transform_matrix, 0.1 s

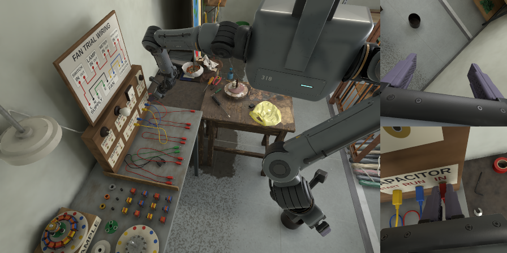R -87 -750 99, 12 -68 -72, -99 -17 0, 12. L 457 154 387, -22 48 -85, 67 71 22, 94. Camera 771 -65 1040, -59 -28 -76, -39 92 -4
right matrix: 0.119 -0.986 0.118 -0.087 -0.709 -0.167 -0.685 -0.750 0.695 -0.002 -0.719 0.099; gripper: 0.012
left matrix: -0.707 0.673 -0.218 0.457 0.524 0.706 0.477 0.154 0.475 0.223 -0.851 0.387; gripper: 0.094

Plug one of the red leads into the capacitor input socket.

right matrix: 0.119 -0.986 0.118 -0.084 -0.702 -0.167 -0.693 -0.764 0.703 0.000 -0.712 0.102; gripper: 0.000
left matrix: -0.708 0.672 -0.219 0.457 0.524 0.707 0.475 0.153 0.474 0.222 -0.852 0.387
